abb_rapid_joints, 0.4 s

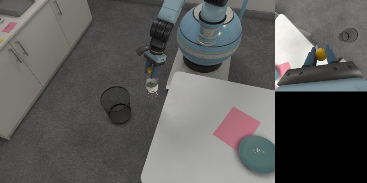R joints 19 32 7 89 -13 41 -152, 903 -215 1005, 29 -17 -94, -55 -83 -2, 32. Camera 1524 8 1797, -52 -25 -82, -33 94 -8
MoveAbsJ [19.2,31.6,6.5,88.9,-13.3,41.2,-151.9], vmax, fine, tool0;
g_MoveTo 32.4;

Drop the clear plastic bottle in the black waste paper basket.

MoveAbsJ [26.4,30.6,4.9,92.6,-10.3,37.9,-154.7], vmax, fine, tool0;
g_MoveTo 0.7;
